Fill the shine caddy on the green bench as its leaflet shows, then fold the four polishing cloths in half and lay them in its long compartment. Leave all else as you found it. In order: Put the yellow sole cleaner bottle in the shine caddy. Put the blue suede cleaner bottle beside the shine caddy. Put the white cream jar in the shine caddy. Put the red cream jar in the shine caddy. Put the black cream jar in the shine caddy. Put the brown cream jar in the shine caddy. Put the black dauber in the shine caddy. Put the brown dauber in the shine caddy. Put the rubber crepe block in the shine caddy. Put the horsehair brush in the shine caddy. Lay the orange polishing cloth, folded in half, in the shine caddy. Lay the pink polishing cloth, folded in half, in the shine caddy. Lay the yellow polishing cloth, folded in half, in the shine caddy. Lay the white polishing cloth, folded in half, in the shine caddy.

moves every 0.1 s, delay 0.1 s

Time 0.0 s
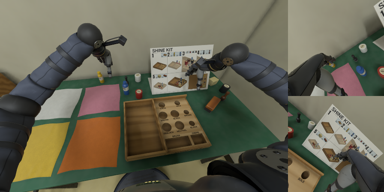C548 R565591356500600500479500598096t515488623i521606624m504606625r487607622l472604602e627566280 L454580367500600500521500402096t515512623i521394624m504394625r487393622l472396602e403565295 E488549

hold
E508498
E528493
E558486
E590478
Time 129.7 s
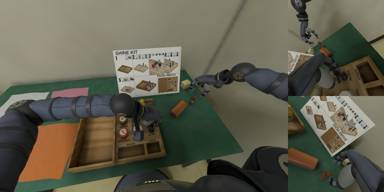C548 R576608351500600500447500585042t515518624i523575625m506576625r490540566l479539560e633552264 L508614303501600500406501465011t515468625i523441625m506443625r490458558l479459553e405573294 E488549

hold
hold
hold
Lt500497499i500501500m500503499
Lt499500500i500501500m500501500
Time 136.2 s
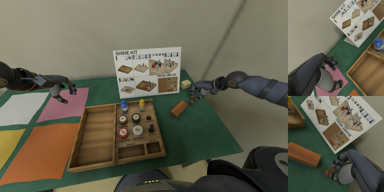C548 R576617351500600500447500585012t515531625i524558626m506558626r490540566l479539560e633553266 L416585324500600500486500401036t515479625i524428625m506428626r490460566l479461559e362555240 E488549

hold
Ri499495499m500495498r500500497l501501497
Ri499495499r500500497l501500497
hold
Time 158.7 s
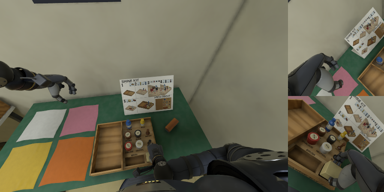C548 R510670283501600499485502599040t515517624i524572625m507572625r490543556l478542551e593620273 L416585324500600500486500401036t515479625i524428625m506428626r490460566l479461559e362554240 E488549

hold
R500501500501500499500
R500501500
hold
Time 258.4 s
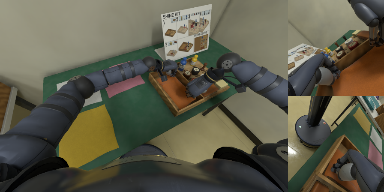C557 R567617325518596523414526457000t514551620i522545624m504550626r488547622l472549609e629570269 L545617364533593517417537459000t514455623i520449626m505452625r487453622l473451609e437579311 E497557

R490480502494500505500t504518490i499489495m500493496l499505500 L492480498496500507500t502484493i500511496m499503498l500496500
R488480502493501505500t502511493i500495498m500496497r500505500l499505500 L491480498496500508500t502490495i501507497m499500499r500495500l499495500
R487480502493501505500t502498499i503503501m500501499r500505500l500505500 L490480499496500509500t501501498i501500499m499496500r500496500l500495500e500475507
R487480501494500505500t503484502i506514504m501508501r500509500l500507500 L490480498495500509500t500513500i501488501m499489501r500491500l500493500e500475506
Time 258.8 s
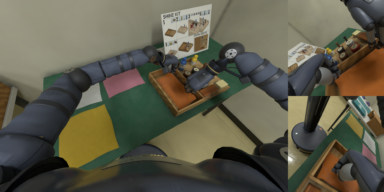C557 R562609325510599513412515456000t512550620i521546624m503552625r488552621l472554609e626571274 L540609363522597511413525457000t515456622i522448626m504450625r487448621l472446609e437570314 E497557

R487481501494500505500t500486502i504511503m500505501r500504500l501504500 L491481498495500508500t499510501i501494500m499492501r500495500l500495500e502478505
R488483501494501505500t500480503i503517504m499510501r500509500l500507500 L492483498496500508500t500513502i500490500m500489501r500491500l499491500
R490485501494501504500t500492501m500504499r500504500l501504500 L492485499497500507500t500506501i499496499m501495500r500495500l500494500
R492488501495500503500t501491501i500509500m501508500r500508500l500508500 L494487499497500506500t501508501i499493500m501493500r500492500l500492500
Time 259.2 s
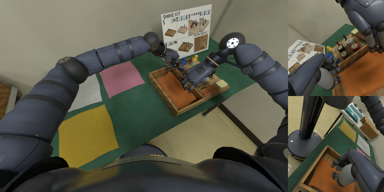C557 R556601325503600505411505456015t512532622i525562628m502562626r488562621l472562609e623572279 L536601362510599505411512456016t514469624i522437626m503438626r487438621l472436609e437562316 E497557

R493490501496500503500t502497501i499502499m501503500r500503500l500504500 L495489499498500505500t500504501i500496500r500496500l501496500
R494492500t502493501i499508499m501507500r500507500l500508500 L496492499498500503500t500506500i500494500m500494500r500494500l500493500
R496494500498500501500t501495501i498505499 L497495499499500502500t500504500
R498497500499500501500e500497502 L499497500t501502500i499498500l500497500
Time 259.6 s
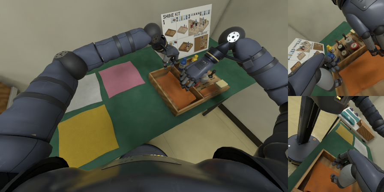C557 R554598325501600501410501455027t514526623i524568627m504567626r488567621l472569609e622572282 L534598362505600503411506456027t514474624i522432626m504432626r487432621l472430609e438559316 E497557

Ri498500499 L500499500
R500500500t501500500 Lr500499500
Rt501500501i499499499
R499500500 L499500500
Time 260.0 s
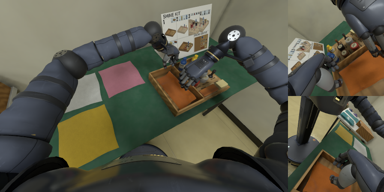C557 R554597325500600500410500455031t514524624i521569626m504570626r488570621l472571609e622571282 L534597362505600503411506456029t515476624i521431626m504431626r487430621l472428609e438558316 E497557

R495500501 L495500501
R491500503t501499500i500502500m500501500r500502500l500502500 L491500503t500502500i500498500m500498500r500498500l500498500
R485501505 L485500505499500501500
R480501506t500497500i500504500m500503500r500503500l500504500 L481501507t500503500i500497500m500497500r500497500l500497500
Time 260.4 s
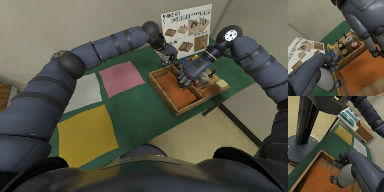C557 R550598327500600500410500455032t515523624i521570626m504571626r488571621l472573609e619572285 L531597363504600502410505456032t515477624i521429626m504429626r487429621l472427609e436559316 E497557

R475500508 L475501509
R470500510t500497500i500503500m500503500r500503500l500503500 L471501510t500503500i500497500m500497500r500497500l500497500
R465500511500501501500i500502500 L465500512t500503500e477498497
R461501513t500497500i500503500m500503500r500503500l500503500 L461500514500501501500t500503500i500497500m500497500r500497500l500497500
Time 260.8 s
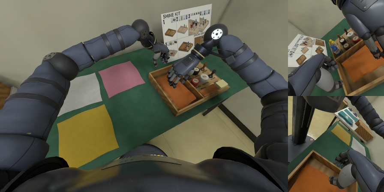C557 R538598331499600500410499456039t515520624i521574626m504574626r488574621l472576609e611575294 L518598367504600502410504456038t515480624i521426626m504426626r487425622l472424609e427559315 E497557

R459501514t500497500r500503500 L459500515t500503500l500497500
R458501513t500497500i500503500m500503500r500503500l500503500 L460502514t500503500i500497499m500497499r500497500l500497500
R459500513t500497500r500503500 L459501514499500501500t500503500l500497500
R459501513t500497500i500503500m500503499r500503500l500503500 L459501514t500503500i500497500m500497500r500497500l500497500
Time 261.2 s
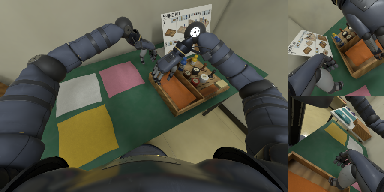C557 R520598337499600500410499456045t515517624i521577626m504577626r488578621l472580609e598577304 L501598374503600502410503456045t515483624i521423625m504423625r487422621l472420610e418560312 E497557

R459501513500500501500t500497500m500503499l500503500e468498519 L460501514t500503500i500497500m500497500r500497500
R460503513t500497500i500503500m500503500r500503500l500503500 L461503514t500504500i500496500m500496500r500496500l500497500
R461506513t500497500i500503500m500503500l500503500 L461506514500500501500
R462510513500501500500t500496500i500504500m500503500r500503500l500503500 L462510514t500504500i500497500m500497500r500497500l501496500
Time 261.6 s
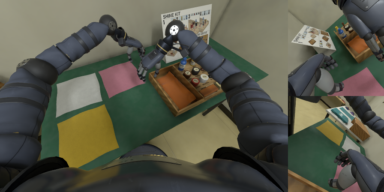C557 R503600343499600499410498456052t515513624i521580626m504581625r487581621l472583610e583576312 L484600380502600501410502456053t515487624i521419625m504419625r487418621l472417610e411562310 E497557

R463515512m500503500r500503500 L464515513i500498500e490505495
R465519511 L465520512e492504497
R466522511 L466522512e494508496
R466522511 L467522512500500500500e497509497
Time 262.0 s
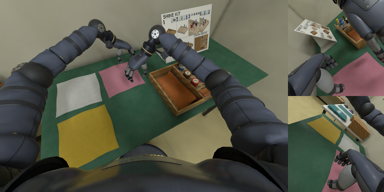C557 R489607347499600499410499457058t515511624i521583626m504583625r487584621l472585609e572577315 L470606385502600501410502457057t515490624i521417625m504417625r487417621l473414610e408563308 E497557

R469521510 L470521510
R473518509 L474518509
R479515507 L479515507
R482512505 L483513506
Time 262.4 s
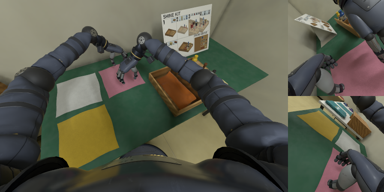C557 R475616352499600499410499457058t515511624i521583626m504583625r487584621l472585609e556579317 L457616390502600501410502457057t515490624i521417625m504417625r487417621l473414610e408568307 E497557

R487509504 L487509505
R491506503 L491506503
R495503502 L495503501
hold
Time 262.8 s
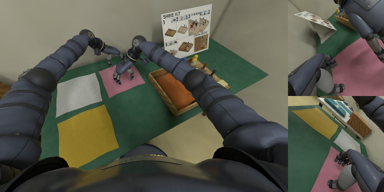C557 R471619353499600499410499457058t515511624i521583626m504583625r487584621l472585609e551579317 L453619391502600501410502457057t515490624i521417625m504417625r487417621l473414610e408569307 E497557

hold
hold
R501501500 L500501500
R500503500 L500503500
R500505500 L501506500
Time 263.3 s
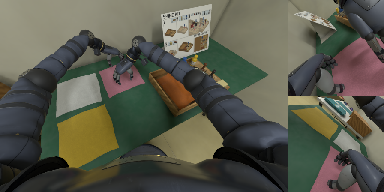C557 R471619353499600499410499457058t515511624i521583626m504583625r487584621l472585609e551579317 L452619391502600501410502457057t515490624i521417625m504417625r487417621l473414610e408569307 E497557

R500507500 L501507500
R500509500 L500509500
R500510499 L499510500
R500511499 L500511500
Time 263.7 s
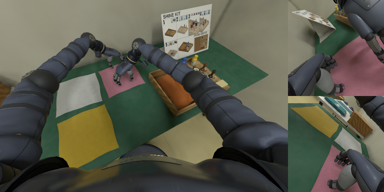C557 R471623353499600499410498457058t515511624i521583626m504583625r487584621l472585609e550580316 L453623391502600501410502457057t515490624i521417625m504417625r487417621l473414610e409570307 E497557

R501511500 L500510500
R500509500 L501509500
R500508500 L500508500
R500506500 L500506500
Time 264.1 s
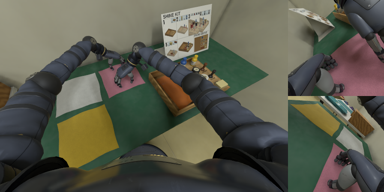C557 R471627353499600499410498457058t515511624i521583626m504583625r487584621l472585609e550583315 L453627391502600501410502457057t515490624i521417625m504417625r487417621l473414610e411573307 E497557

R500504500 L500504500
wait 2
Rt501500500 Lt501499500
hold
Rt501503500i500497500m500497500r500497500l501498500 Lt501498500i500501500r500503500l500503500
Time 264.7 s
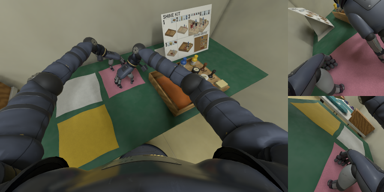C557 R471628353499600499410499457058t515510624i521583626m504583625r487584621l472585609e550583315 L453628391501600501410502457058t515490624i521417625m504417625r487417621l473414610e411573307 E497557

R500502500t501509500i500496500m500498500r500494500l501494500 Lt501488500i500506500m500503500r500506500l500507500
Rt500503500i500498500m500498500r500498500l500498500 Lt502478497i500511499m500506499
Rt501513499i500495499m500497499r500495500l500496500 Lt502469495i500514499m501508499r500504500
Rt502526496i499489499m501493499l500497500 Lt502475494i500513498m501508499r500505500l500505500
Rt504540490i499481497m501489498r500496500 Lt501490498i500508499m500507500r500508500l500507500
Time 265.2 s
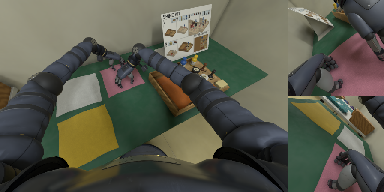C557 R471628354499600500410499457054t514511624i521579625m504581625r487580621l472581610e549583315 L453628391501600501410502457031t516472622i521428624m504423624r487422622l473421610e411573307 E497557

Rt504537488i499482496m500489498r500495500l500495500 Lt500502501i500504500m500506500r500509500l500509500
R500500500500500501500t499484503i501507501m500501501r500499500l500500499 Lt499506503i500500501
Rr500501500l500501500 Lt499511503i500495501m500500501r500499500l500499500
R500500500i501513503l500502500 Lt499516503i500491501m500496501r500493500l500493500
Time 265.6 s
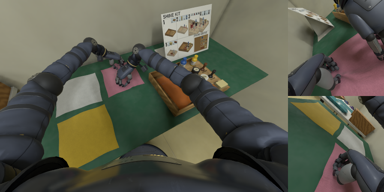C557 R471629353499600499410498457007t518545617i520563623m504570624r487574622l473576609e550583315 L453628391502600501410502457016t516464621i521435624m504429624r487432622l473430610e411573307 E497557

Ri500505501 Lt499515502i500490501m500495501r500492500l500492500
Rt499492501 Lt499511502i500493501m500495501
Rt499492501 Lt499510501m500496500
Rt499491501 Lt500509501i500499500
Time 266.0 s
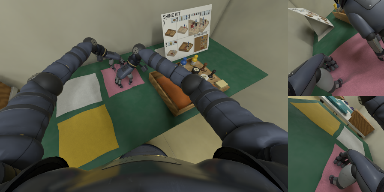C557 R470628353498600499410498457038t515523624i521576626m504576625r487576622l472578609e550583315 L453628391502600501410502457036t515477624i521425625m504425625r487424622l473422610e411573307 E497557

Rt499491501 Lt500509501m500499500
Rt500501500i500497499m500499500r500494500l500494500 Lt500497500i500502500m500501500r500506500l500506500
Rt501511498i500493498m500497499 Lt501485497i500507499m500504499
Rt500500501i500498500m500498500r500499500l500499500 Lt502474494i500513498m500507499
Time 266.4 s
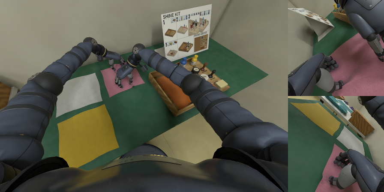C557 R470628353498600500410498457039t515521624i521574625m504575625r487573622l472575609e550583315 L453628391502600501410502457040t515480624i521425625m504424625r487427622l473425610e411573307 E497557

Rt500506499i500498500m500498500r500498500l500498500 Lt503472491i500513497m500508498
Rt500497501i500502501r500502500l500502500 Lt501487496i500508498m500506499r500503500l500503500
R500502500t499499500i500498500m500497500r500499500l500499500 Lt500499501i500502500r500504500l500504500
Rt500505499i500498500m500499500r500497500l500497500 Lt499508504i500498501m500501501r500502500l500502500
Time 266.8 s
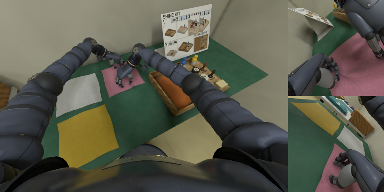C557 R471628353498600500410498457034t515523624i521572625m504573625r487572622l472574609e550583315 L453628391502600501410502457003t517454617i521438623m504432624r487431622l472429610e411573307 E497557

Rt499500500i500499500m500498500r500499500l500499500 Lt498516505i500494502m500498501r500499500l500498500
Rt500507499i500497500r500496500l500496500 Lt498519504i500492502m500497501r500496500l500496500
Rt500499500i500501500m500501500r500501500l500501500 Lt499515503m500497501
Rt500507499i500497500m500499500r500496500l500497500 Lt500509502i500493502
